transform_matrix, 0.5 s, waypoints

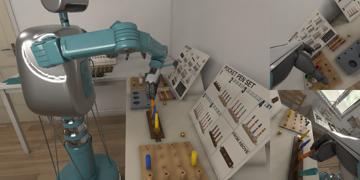R 472 -168 129, -5 -6 -100, -52 -85 8, 9, tips 15 34 124, 24 57 125, 7 59 125. L 409 238 225, 0 0 -100, -100 0 0, 96, tips 15 12 123, 21 -106 124, 4 -106 125. Base. Camera 388 -909 492, 0 92 -40, 100 -3 -7
right matrix: 0.854 -0.518 -0.051 0.472 -0.520 -0.852 -0.059 -0.168 -0.013 0.077 -0.997 0.129; gripper: 0.009; thumb: 0.015 0.034 0.124; index: 0.024 0.057 0.125; middle: 0.007 0.059 0.125
left matrix: -0.001 -1.000 0.001 0.409 -1.000 0.001 0.001 0.238 -0.001 -0.001 -1.000 0.225; gripper: 0.096; thumb: 0.015 0.012 0.123; index: 0.021 -0.106 0.124; middle: 0.004 -0.106 0.125
base: 0.000 0.000 0.000

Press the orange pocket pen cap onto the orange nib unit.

right matrix: 0.854 -0.517 -0.050 0.472 -0.520 -0.852 -0.059 -0.168 -0.013 0.076 -0.997 0.126; gripper: 0.000; thumb: 0.016 0.045 0.121; index: 0.023 0.053 0.124; middle: 0.006 0.053 0.122
